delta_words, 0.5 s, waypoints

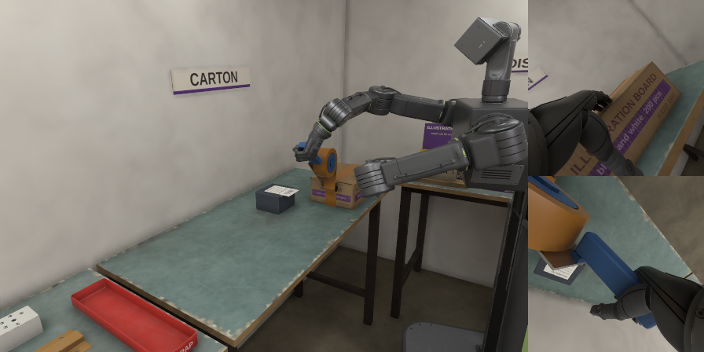R 88 280 1112, -82 29 49, 1 87 -49, 1, tips 32 17 106, 16 30 68, 5 32 68, -7 23 65, -17 24 64. L 398 457 1274, -27 85 45, 40 53 -75, 81, tips 13 21 98, 18 -100 98, 4 -101 99, -10 -100 96, -24 -97 78. Base. Camera 531, -1 30 95, 100 4 0

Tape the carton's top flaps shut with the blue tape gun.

R left 2 down 21 near 2 tipaway 1 tipright 1 close 1t495507500i500498492m500499490r500500492l503500493 L down 8 near 1 tipnear 2 tipright 1t500500500i500513505m500518504r499499500l500500500 B500500500
